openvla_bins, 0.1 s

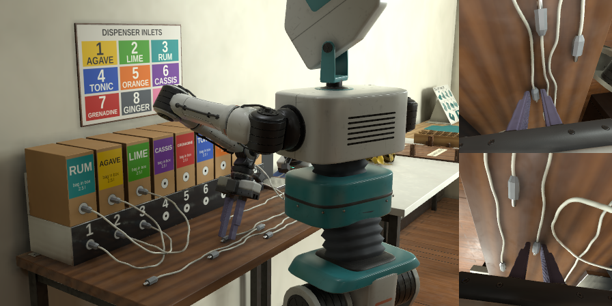R 269 160 2047, 25 82 52, -82 -11 57, 25. L -7 240 1672, -23 96 -15, 82 11 -56, 25. Base. Camera 1451, -1 -98 -21

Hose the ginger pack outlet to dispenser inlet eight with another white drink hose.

128 129 128 128 128 129 0 128 129 128 128 128 128 0 128 128 128
